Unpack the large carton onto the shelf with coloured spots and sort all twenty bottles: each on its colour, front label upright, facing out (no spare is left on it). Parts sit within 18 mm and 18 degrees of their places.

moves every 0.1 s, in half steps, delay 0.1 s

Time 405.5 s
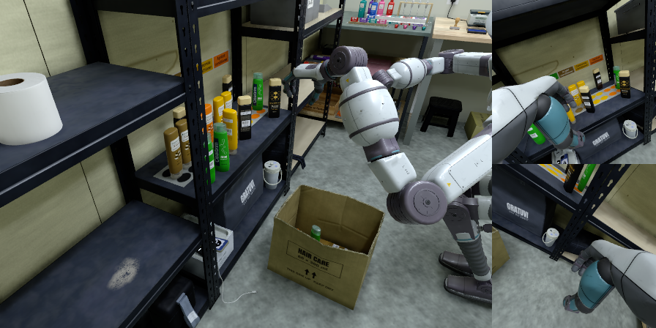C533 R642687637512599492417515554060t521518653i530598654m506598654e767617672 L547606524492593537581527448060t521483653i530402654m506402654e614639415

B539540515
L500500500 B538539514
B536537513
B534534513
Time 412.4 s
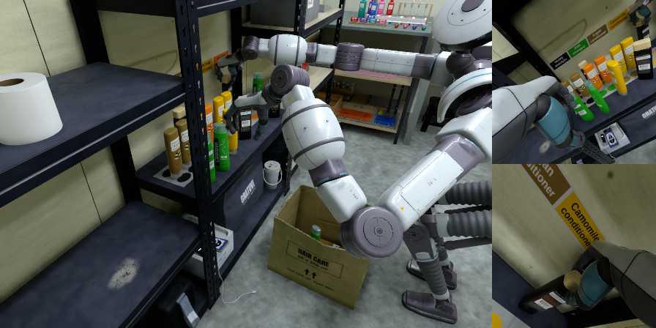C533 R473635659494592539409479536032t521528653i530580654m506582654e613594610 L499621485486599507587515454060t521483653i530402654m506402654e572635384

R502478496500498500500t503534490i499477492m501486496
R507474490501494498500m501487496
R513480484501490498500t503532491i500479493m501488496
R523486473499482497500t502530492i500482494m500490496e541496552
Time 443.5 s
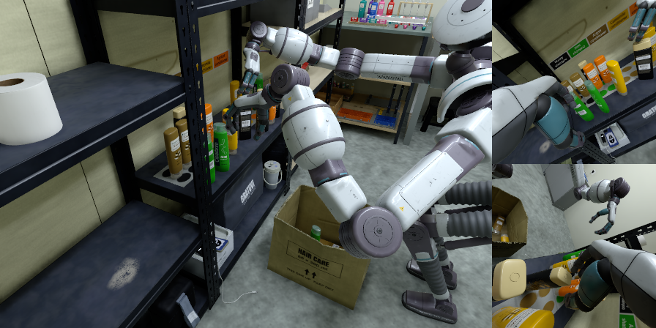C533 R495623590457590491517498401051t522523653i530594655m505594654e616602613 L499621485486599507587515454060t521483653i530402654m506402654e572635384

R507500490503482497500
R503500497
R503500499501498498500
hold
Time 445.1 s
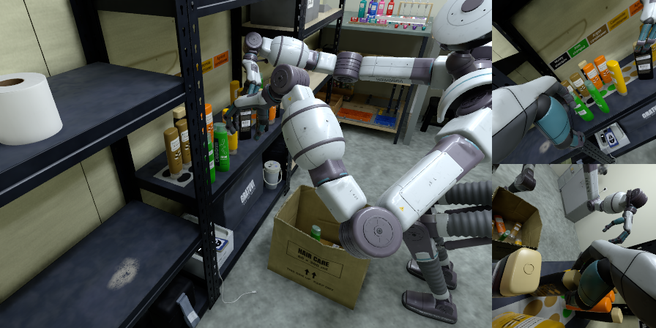C533 R497635587460591487530500405039t522528653i530587655m506589654e614605610 L499621485486599507587515454060t521483653i530402654m506402654e572635384

Rt500499500i500499500m500495500
Rt500511498i500492498m500498499
Rt502525493i499484495m500494497
Rt503537488i499477492m500491496
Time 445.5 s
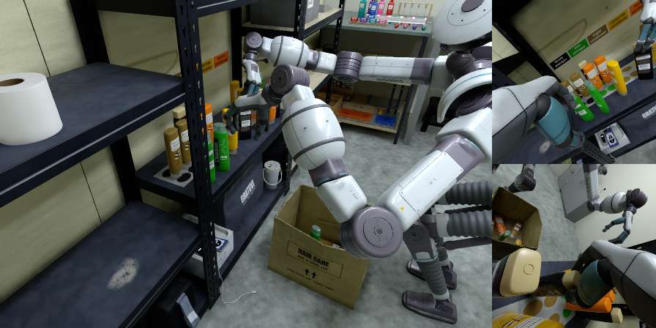C533 R498635587460591487530500405032t522531653i530584655m506583654e614605610 L499621485486599507587515454060t521483653i530402654m506402654e572635384

R500498500i499477492m500490496
R501486498i500476492m501489496
R501476498502504501500t504534488
R501474498501512503500
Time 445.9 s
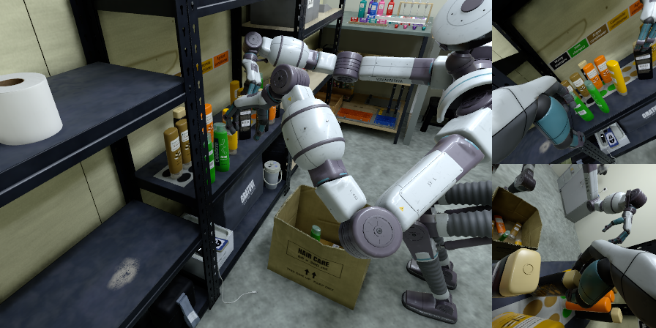C533 R497634587460591487530500405030t521532653i530583655m506583654e614605609 L499621485486599507587515454060t521483653i530402654m506402654e572635384

R501482498501522503500t504532489i499478493m500490497
R502488496501534503500e538518544
R501492494501544503500t504530490i499479493
R502492494503550503500t503529491m500490497
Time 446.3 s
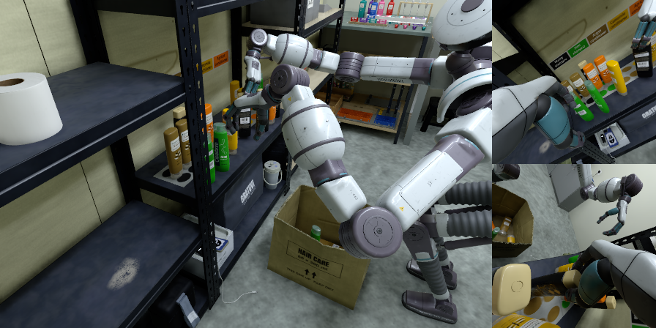C533 R497631587458591497511502401030t522533653i530583655m506583654e618607615 L499621485486599507587515454060t521483653i530402654m506402654e572635384

R503494493503552503500i499479494m500491497
R503494493504554502500t503528491i499480494
R501496494502554501500e530500530
R501494494502556501500t502527492
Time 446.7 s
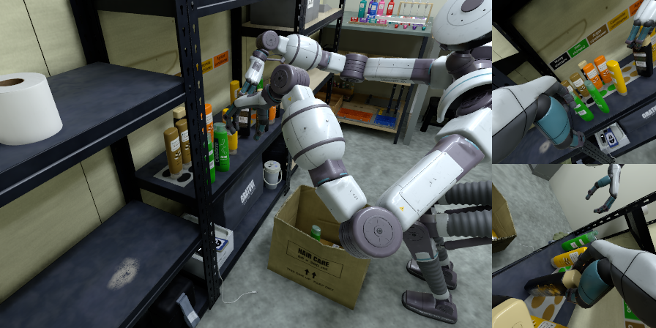C533 R497630586459590516474505404030t522533653i530584655m506583654e626610623 L499621485486599507587515454060t521483653i530402654m506402654e572635384

R504494495500556500500t502526492i500480494m501492497
R505494493500556500500
R507496494498558499500
R509496495498558499500
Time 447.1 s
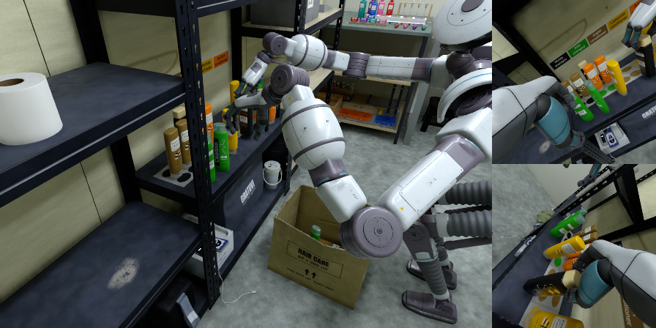C533 R498630586470590531438506422030t522532653i530584655m506583654e630609627 L499621485486599507587515454060t521483653i530402654m506402654e572635384

R511496496496558498500e497486501
R511496494497560501500e493484497
R509496493497560501500
R509496493499560502500
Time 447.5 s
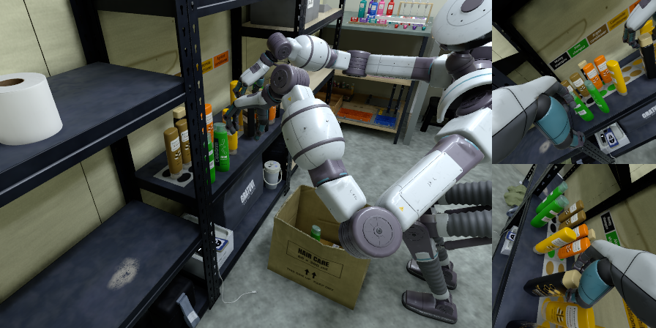C533 R501630586485591539411504455030t522533653i530584655m506583654e629607628 L499621485486599507587515454060t521483653i530402654m506402654e572636384

R511496496501562503500
R511498494501562503500
R511500494502562501500e467488466
R511500494504560502500e464486463
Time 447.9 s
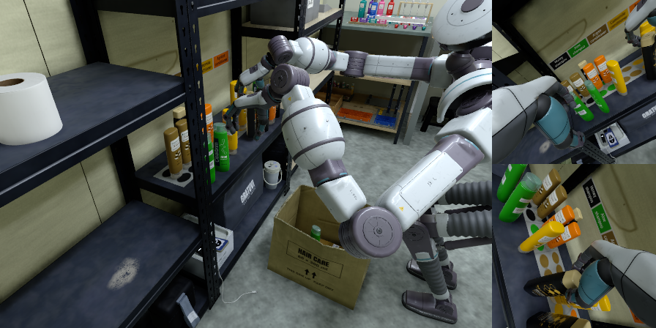C533 R504630585501591541400502497030t522533653i530584655m506584654e625606623 L499621485486599507587515454060t521483653i530402654m506402654e572635384

R511502494506558502500e466488462
R511506494504552502500
R512508497502544501500
R510508498502532501500
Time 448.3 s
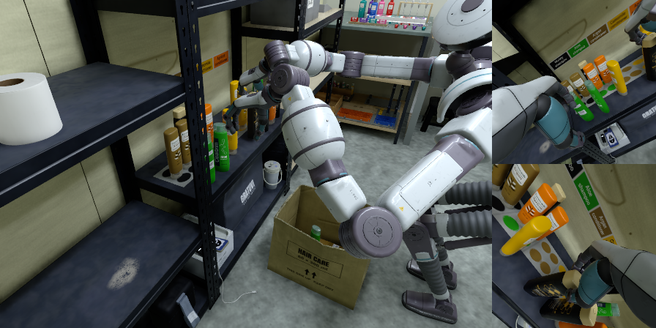C533 R507630584515591539407500536030t522533653i530584655m506584654e618604616 L499621485486599507587515454060t521483653i530402654m506402654e572635384

R507506499503518499500
R503500499503508499500
hold
hold
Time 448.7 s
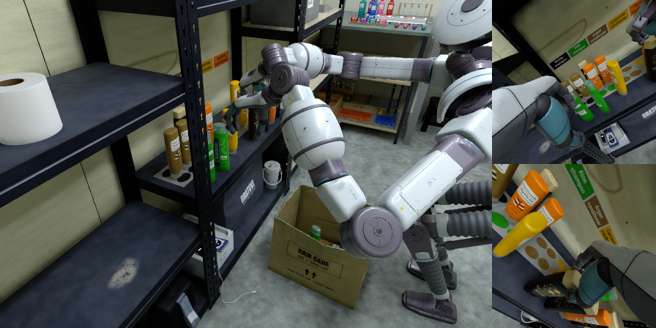C533 R508632584520590538412499547030t522533653i530584655m506584654e616605612 L499621485486599507587515454060t521483653i530402654m506402654e572635384

hold
R502506501
R504514502497498501500
R504516502
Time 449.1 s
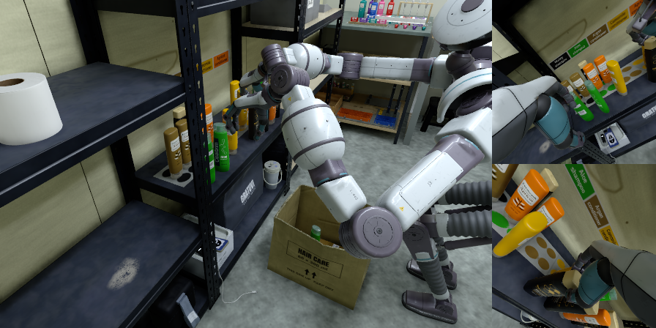C533 R508633584520590538412500547030t522533653i530584655m506584654e616605612 L499621485486599507587515454060t521483653i530402654m506402654e572635384

R501512503t502520495i499485496m500494498
Rt501507499i500495499m500498499
Rt500499500i500501500m500501500
hold
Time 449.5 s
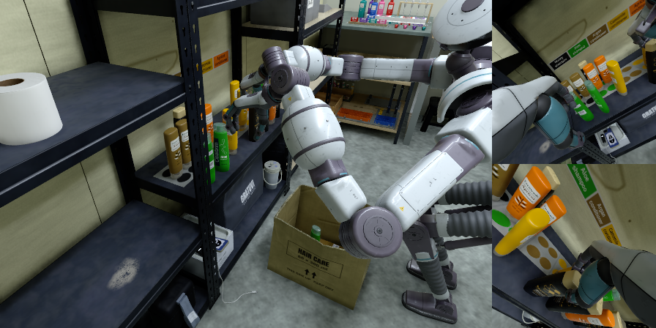C533 R508635584519591537411500546032t522531653i530584655m506584654e617607613 L499621485486599507587515454060t521483653i530402654m506402654e572635384

Ri500501500m500501500
Rt500500499i500501500m500501500
Rt500498500i500503500m500503500
Rt500496500i500504500m500505500
Rm500503500
Rt500498500i499501500m500501500
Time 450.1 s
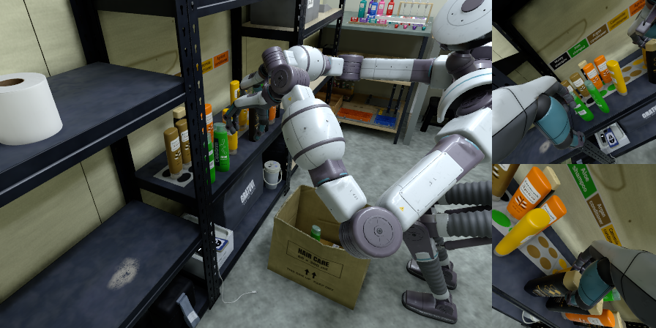C533 R508635584519591537411500546041t521528653i531589655m506589654e617607613 L499621485486599507587515454060t521483653i530402654m506402654e572635384

R500498500t500499500i499500500m499500500
R500480500t500498500i500502500m500502500
R500462500
R499452497t500498500m500502500e497468501
R497458497500496500500
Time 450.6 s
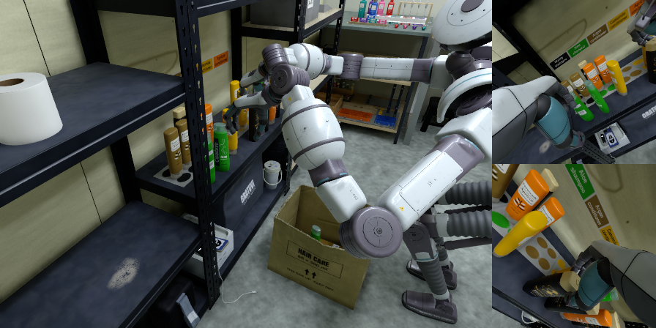C533 R508631584519591537411500546045t521525653i530591655m506591655e616605613 L499621485486599507587515454060t521483653i530402654m506402654e572635384

R491468490497484501500t500498500i500501499m500502500
R483482484495470502500t500499500m500501500
R473490476493456501500t500498500i500502500m500502500
R470496470492448503500
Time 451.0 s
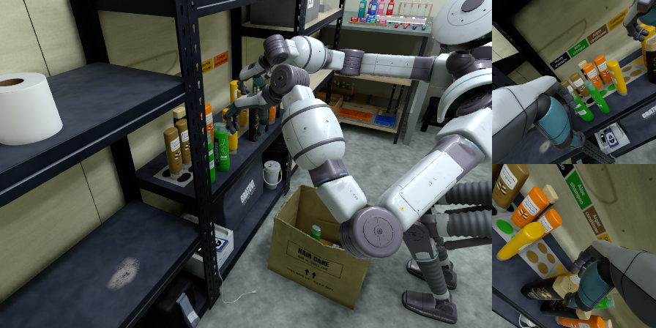C533 R506624582514592538407500536048t521524653i530592654m506593655e616601614 L499621485486599507587515454060t521483653i530402654m506402654e572635384

R468500467490446502500t500498500i500502500m500502500
R470502470490448502500e513510514
R470502470490448502500t500498500i500502500m500502500
R470498470490446502500m500501500
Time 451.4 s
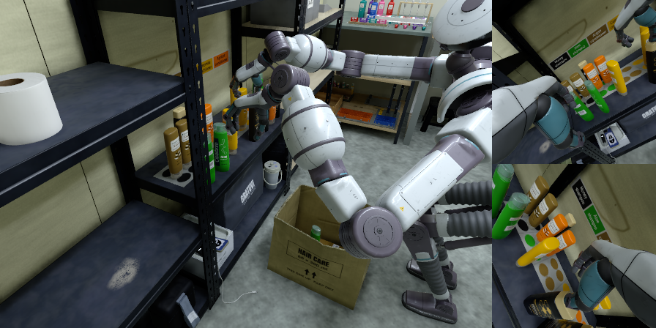C533 R499624575500594535400500500051t521522653i530594654m506594655e618603616 L499621485486599507587515454060t521483653i530402654m506402654e572635384

R469498465488440503500t500498500m500501500
R468496462488436503500m500501500
R466496462485436504500
R466498462485436504500
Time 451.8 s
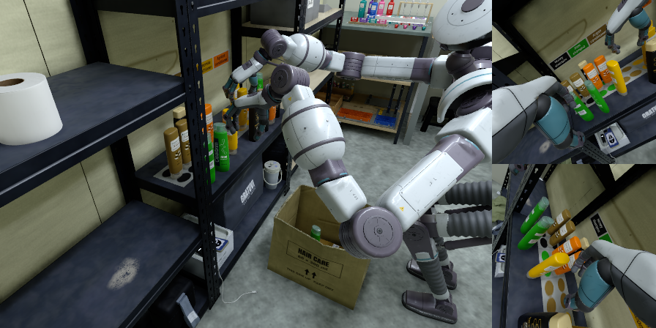C533 R493623568486596526409497460055t521520653i530595655m506596655e619606616 L499621485486599507587515454060t521483653i530402654m506402654e572635384

R467502460485436504500
R467502460485438504500
R472502464488444503500
R478504471490454502500
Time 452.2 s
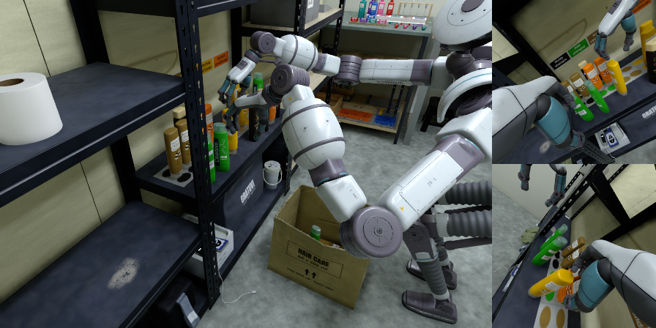C533 R485623559476597507436489424055t521520653i530595655m506596655e614609608 L499621485486599507587515454060t521483653i530402654m506402654e572635384

R487502479492468503500
R492500488495482502500
hold
R498500499498498499500
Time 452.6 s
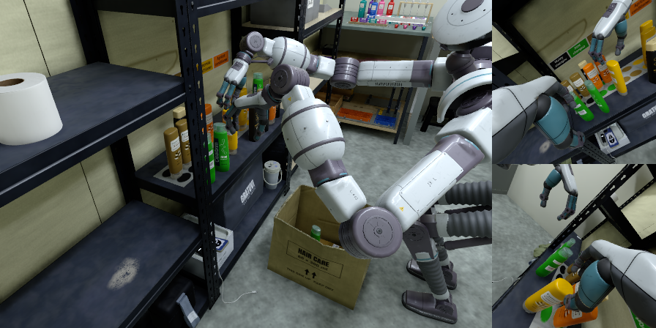C533 R482624554474596495457483411055t521520653i530595655m506596655e608609600 L499621485486599507587515454060t521483653i530402654m506402654e572635384

hold
R500502500500500500500
R501504498
R500522500e504506506
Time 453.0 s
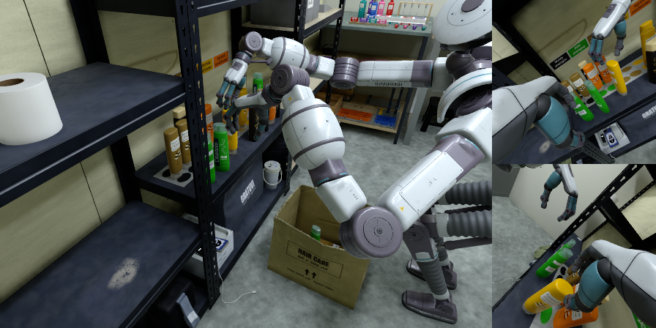C533 R482624554474596494458483411055t521520653i530595655m506596655e608609599 L499621485486599507587515454060t521483653i530402654m506402654e572635384

R500540500500502500500
R499548502
R500546500t501502500i500498500m500498500
R500534500t501501500i499500500m500499500
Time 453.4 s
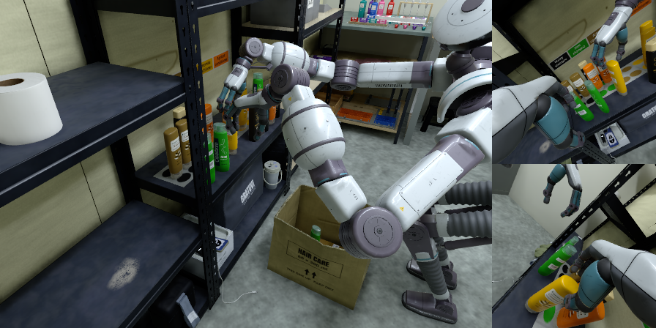C533 R482630553474596494457483411055t521520653i530595655m506596655e609612600 L499621485486599507587515454060t521483653i530402654m506402654e572635384

R502526501t501508499i499495499m500497499
R500512500t500501500i500498500m500498500
Rt500503500i500495500m500495500
R500500500t500504500i500494500m500493500
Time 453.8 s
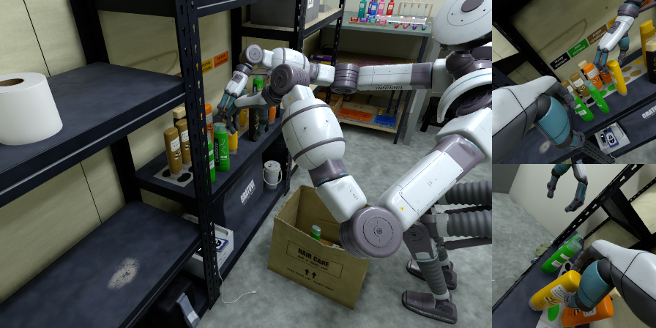C533 R482636554474596494457483411048t522525653i530592654m506594654e610616600 L499621485486599507587515454060t521483653i530402654m506402654e572635384

Rt500509500i500491500m500490500
Rt500509500i500495500m500495500
Rt500498500i500499500m500495500
Rt500506499i500494499m500498499
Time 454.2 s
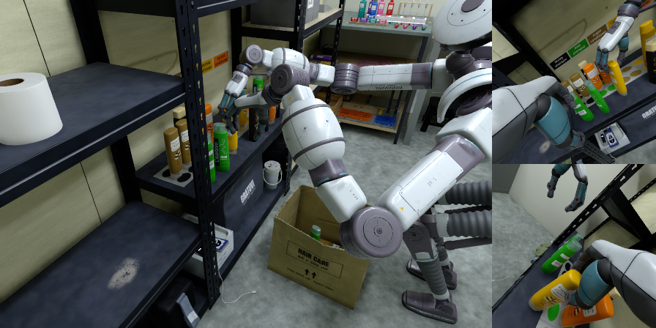C533 R482636554474596494457483411036t522529653i530586655m506585655e610616600 L499621485486599507587515454060t521483653i530402654m506402654e572635384

Rt502520495i500486496m500494498
Rt503534490i500479494m500491497
R500498500t503534489i500479493m500491496
R499488502500502500500t504534489i499477493m501489496
R499476506500504500500
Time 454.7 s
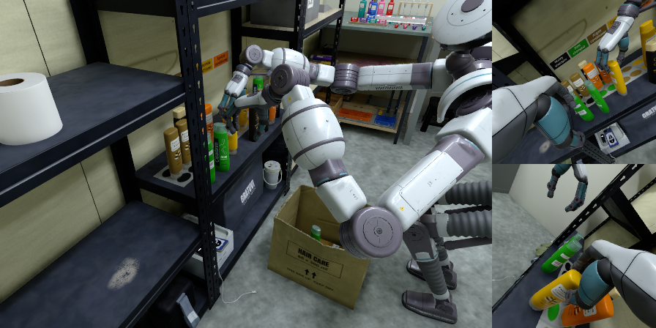C533 R482636554474596494457483411033t521530653i530584654m506583654e610616600 L499621485486599507587515454060t521483653i530402654m506402654e572635384

R498474521500514500500t504532490i499478494
R495480537501526498500t503530491i500480494m500491497
R492486560501540498500t503528492i500482495m500492498
R489488571501550498500t502525493i499484495m500493498e527488544
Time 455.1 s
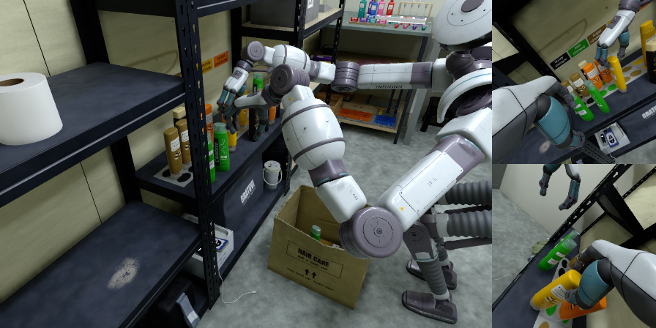C533 R481632558474597497448484416032t522530653i530583655m506583654e611614603 L499621485486599507587515454060t521483653i530402654m506402654e572635384

R489492582503556499500t502523494i499485496e529486545
R487494581503556499500t502521495i499486496m500494498e524484536
R487496581500558500500t502520495i500487496e519484532
R486496583500558500500t502519496i500488497e516486524
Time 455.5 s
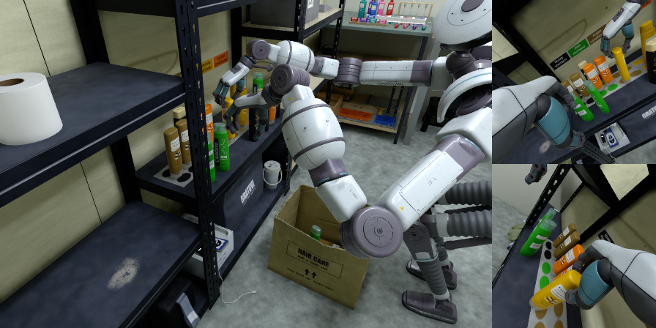C533 R479631574477597508420486441033t521530653i530584655m506583654e616611611 L499621485486599507587515454060t521483653i530402654m506402654e572635384

R487494586502560501500t502520495m500495498e510486517
R488494588502560501500t502522494i499486496m500494498e506484511
R490494589501562503500e501482507
R492492590503564503500t502523494
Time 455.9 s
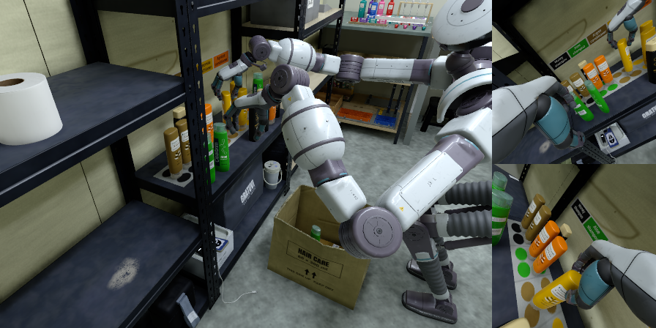C533 R476631593483597516403486479033t522530653i530584655m506583654e618608615 L499621485486599507587515454060t521483653i530402654m506402654e572636384

R495494587504564502500t503524494i500485496
R497498584504560502500i500484496m501493498
R496506575502554501500
R498512565503546499500
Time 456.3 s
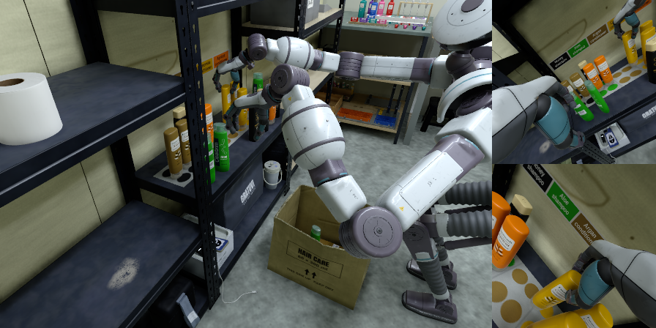C533 R475630611490597523404485523033t522530653i530584655m506583654e617605613 L499621485486599507587515454060t521483653i530402654m506402654e572635384

R501512544503532499500
R501508524503520499500
R502504512t502523494i499485496m500494498
hold
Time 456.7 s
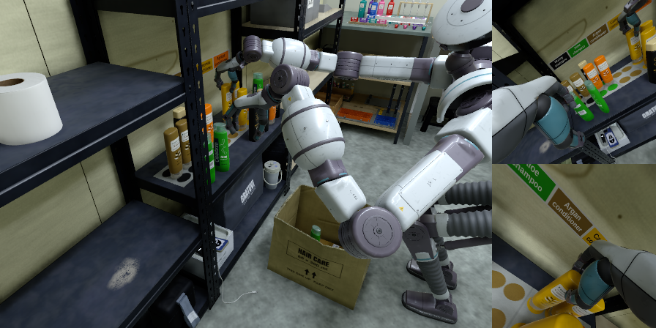C533 R475633621496597525412485546033t522530653i530584655m506583654e613603609 L499621485486599507587515454060t521483653i530402654m506402654e572635384

R500498500502500501500
Rt502522494i500486496
hold
R501498498
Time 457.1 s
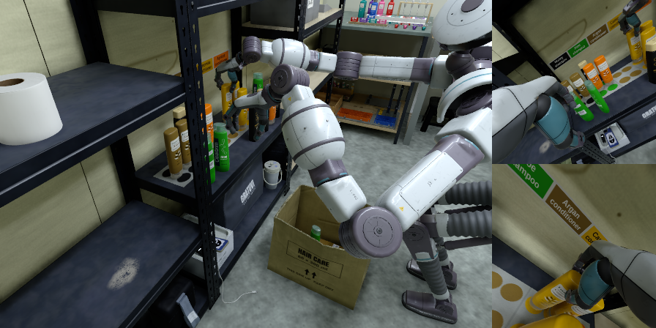C533 R475633622496597526413484547033t522530653i529584655m506583654e613604609 L499621485486599507587515454060t521483653i530402654m506402654e572635384

R503504499502500501500
R504512502
R501516503501498503500e507506509
R501512503t501517496i500489497m500496498
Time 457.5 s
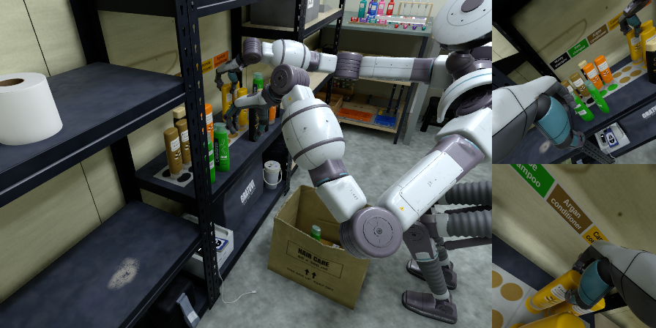C533 R476634622496596526413484546033t522530653i530584655m506583654e614605610 L499621485486599507587515454060t521483653i530402654m506402654e572635384

R502504501t500506499i500496499m500498499
R501502498t500499500i500501500m500501500
hold
Rt500499500i500501500m500501500
